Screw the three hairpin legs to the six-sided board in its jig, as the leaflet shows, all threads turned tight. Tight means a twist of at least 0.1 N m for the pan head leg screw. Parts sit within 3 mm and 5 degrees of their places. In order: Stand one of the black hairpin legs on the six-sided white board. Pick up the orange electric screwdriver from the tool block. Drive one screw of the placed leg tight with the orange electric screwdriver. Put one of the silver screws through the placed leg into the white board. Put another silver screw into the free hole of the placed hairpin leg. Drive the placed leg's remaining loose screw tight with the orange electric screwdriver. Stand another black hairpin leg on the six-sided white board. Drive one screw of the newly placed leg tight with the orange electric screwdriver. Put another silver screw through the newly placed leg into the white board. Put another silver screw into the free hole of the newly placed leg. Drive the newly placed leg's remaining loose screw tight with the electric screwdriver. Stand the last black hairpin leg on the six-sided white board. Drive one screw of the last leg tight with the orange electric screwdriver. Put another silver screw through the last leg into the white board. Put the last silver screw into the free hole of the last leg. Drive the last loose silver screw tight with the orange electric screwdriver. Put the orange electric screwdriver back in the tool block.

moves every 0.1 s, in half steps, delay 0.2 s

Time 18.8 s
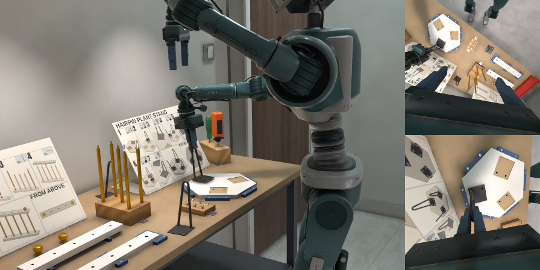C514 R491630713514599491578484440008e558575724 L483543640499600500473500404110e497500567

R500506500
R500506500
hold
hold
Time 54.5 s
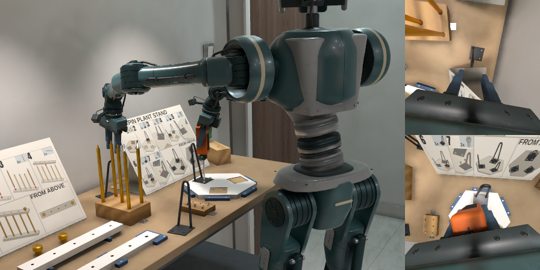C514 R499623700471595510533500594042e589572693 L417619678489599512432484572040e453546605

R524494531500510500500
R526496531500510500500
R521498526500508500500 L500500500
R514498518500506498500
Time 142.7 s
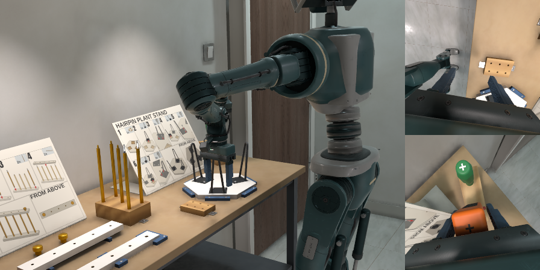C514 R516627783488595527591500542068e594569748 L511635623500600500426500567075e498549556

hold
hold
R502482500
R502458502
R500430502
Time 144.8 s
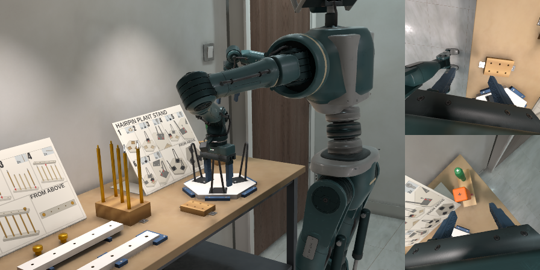C514 R529596775487595528591500542075e608559758 L511635623500600500426500567075e498549556

hold
hold
hold
hold
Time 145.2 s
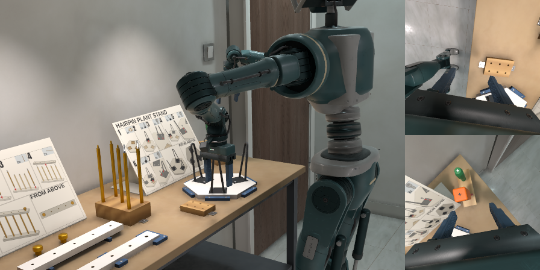C514 R529596775487595528591500542075e608559758 L511635623500600500426500567075e498549556

done
